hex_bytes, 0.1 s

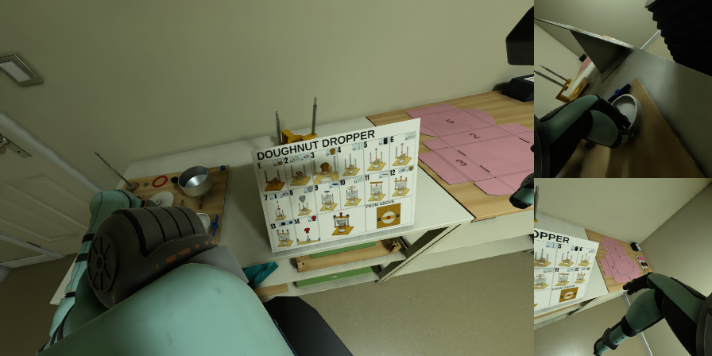R 253 159 126, 0 100 0, 79 0 62, 81, tips 13 -10 103, 18 89 104, 3 90 105. L -343 505 276, 0 100 0, -96 0 -28, 0, tips 13 -34 104, 18 -45 105, 3 -46 105. Base. Head 52 41. Camera 531, -10 73 68, 99 13 0

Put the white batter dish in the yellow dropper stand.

8008008008008008000008008008008008008008008008008058007BB800800800FF1800800800800800800800800800800800800800800
